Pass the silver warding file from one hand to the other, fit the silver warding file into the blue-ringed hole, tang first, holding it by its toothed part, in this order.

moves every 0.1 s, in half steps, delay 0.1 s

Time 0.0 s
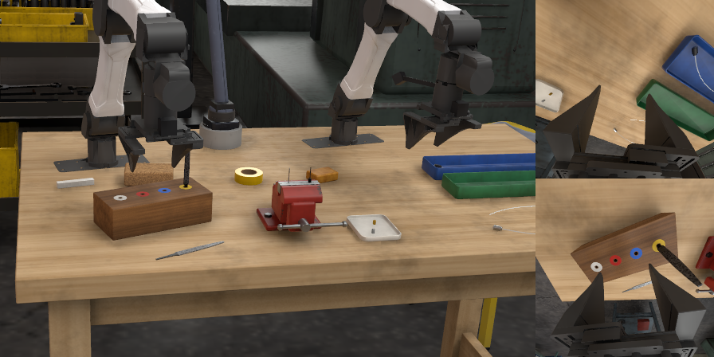C520 R457643633500600502591499540075 L591646693498600500591501541075

hold
R501500496500494500500
R504502491500486500495
R508504483500474502500
R513506472498460501497
R517510465498448501500
R519514463499438504500
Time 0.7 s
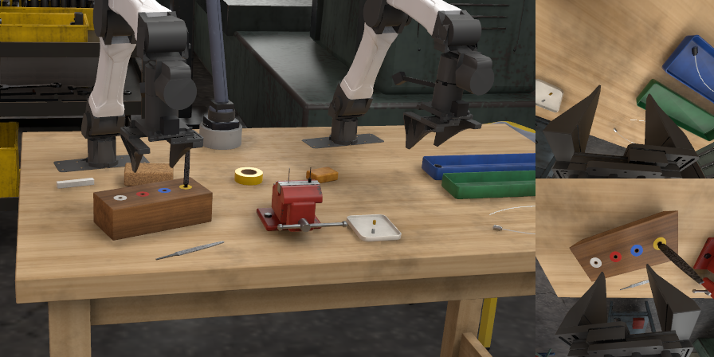C520 R458643631501600500588499547068 L591646693498600500591501541075

R517514463499434506500
R515512463499432506495
R515512463499432506500
R513512462500430508500
R513512462500430508500
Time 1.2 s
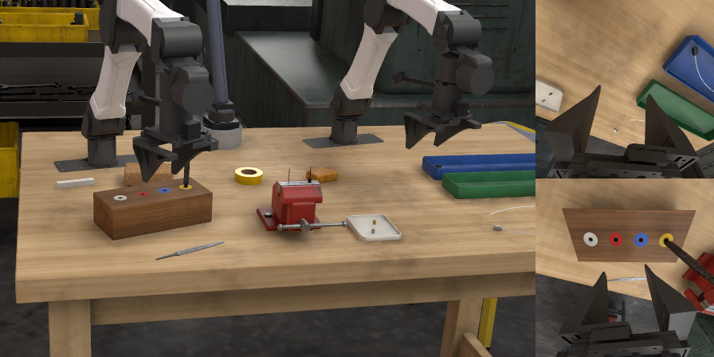C520 R462645624501600498568501573063 L591646693498600500591501541075

R515514463500430508495
R513516462500430508500
R513516462500430508500
R515516463500430508500
R516518461499430506496
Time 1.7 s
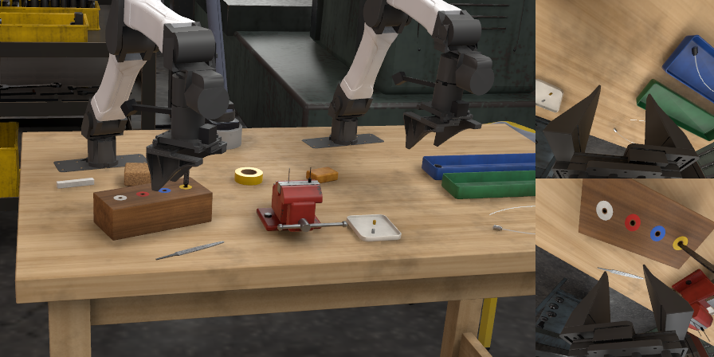C520 R465646618500600496539504592058 L591646693498600500591501541075

R518520461499430506500
R518522461499430506497
R519524455499430506500
R522526452497428505500
R524528450495428503500
